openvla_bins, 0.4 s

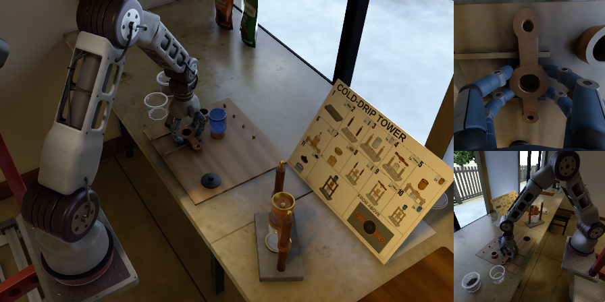R -129 -60 1552, 0 70 71, 85 -37 36, 44, tips 19 -30 147, 18 30 147, -18 30 146, -18 -30 146. Base. Camera 1089, 0 -70 -71

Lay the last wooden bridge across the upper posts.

128 123 122 128 128 128 54 128 136 125 128 117 123 128 117 123 128 139 123 128 128 128
